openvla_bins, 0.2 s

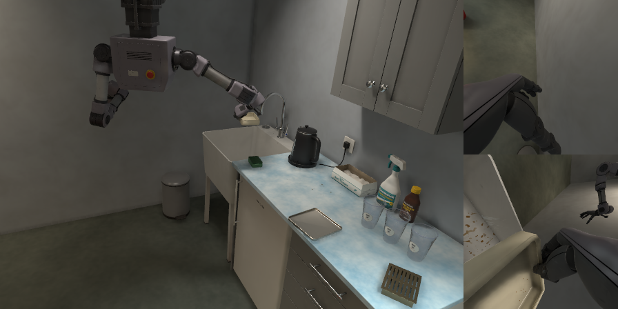R 54 -253 2263, -10 25 96, -94 30 -18, 0, tips 17 42 124, 21 56 127, 5 53 124, -11 48 122, -28 49 109. L -842 -333 2239, -7 16 98, 76 -63 16, 96, tips 15 12 123, 26 -105 124, 5 -106 125, -16 -106 122, -40 -102 103. Base. Camera 914, 5 -90 -43

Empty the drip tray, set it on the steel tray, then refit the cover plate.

120 129 130 127 137 133 0 127 128 128 128 128 128 128 128 128 128 128 128 128 128 128 128 128 128 128 128 128 255 128 128 128 128 128 128 128 128 128 128 128 128 128 128 128 128 128 128
